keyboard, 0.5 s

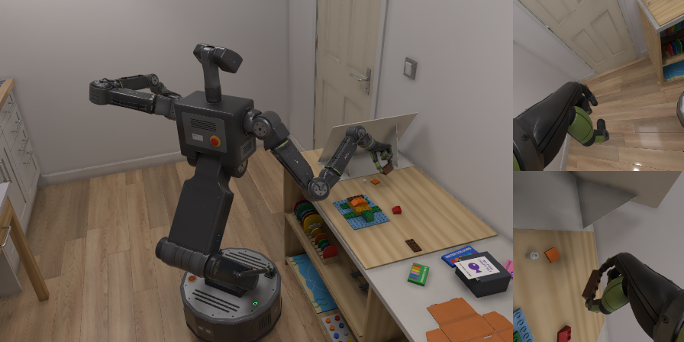R 512 986 1594, 41 82 -40, 69 0 72, 39, tips 15 10 125, 15 83 125, 6 45 62, -10 43 56, -22 42 51. L -448 887 2035, 0 100 1, -78 1 -62, 18, tips 17 -24 106, 17 -70 108, 7 -44 74, -10 -40 66, -21 -39 59. Base. Camera 1118, -2 52 85, 100 5 0

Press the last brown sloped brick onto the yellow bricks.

R> a82 r1 s109 e18 x15
